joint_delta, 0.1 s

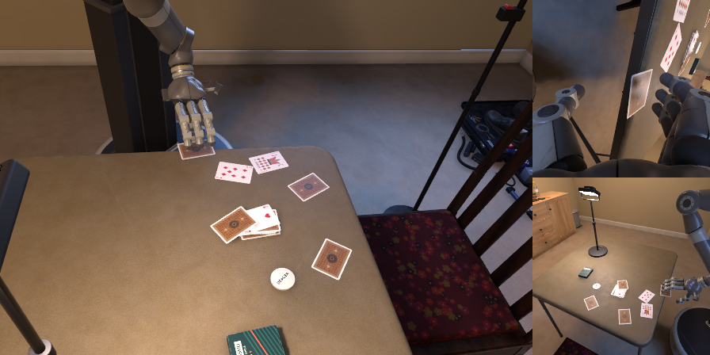R joints 54 94 8 130 25 -104 13, 345 -192 700, 58 -40 -71, 59 -41 70, 124, tips 0 -76 176, 30 72 178, 0 72 178, -30 72 178. Torso joints 884. Camera 965 -849 1479, -36 61 -71, 81 58 9

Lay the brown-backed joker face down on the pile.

R524529501492503430510484t500506500i500489500m500488500r500489500
